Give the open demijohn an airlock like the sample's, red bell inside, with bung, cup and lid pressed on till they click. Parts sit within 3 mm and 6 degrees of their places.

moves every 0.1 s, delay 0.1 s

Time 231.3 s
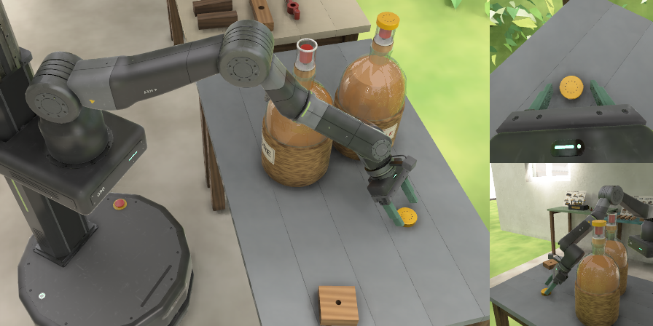C549 R599785457553577464444499417073e499676474

R501504498
hold
hold
R499501500500500500460
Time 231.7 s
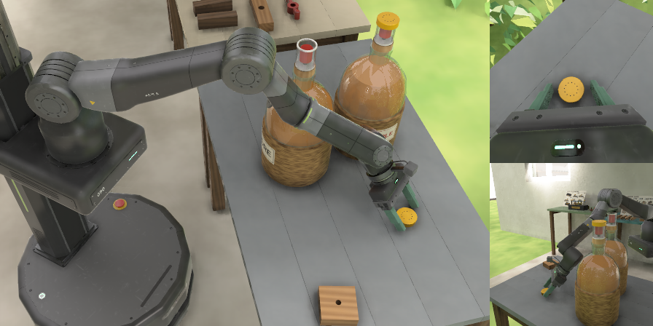C549 R600788456553577464444499417073e500679474

R500500500500500500460
R499500500500500500460
R499500500
hold
R499500500500500499460
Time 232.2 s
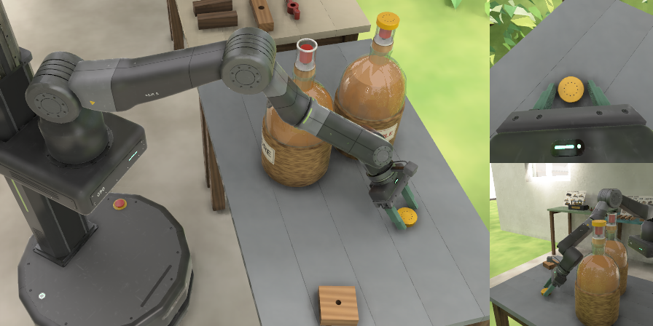C549 R600788456553577464444499417052e500679474

R499500500500500499490
R499500500500500500490
R500500500500500500490
hold
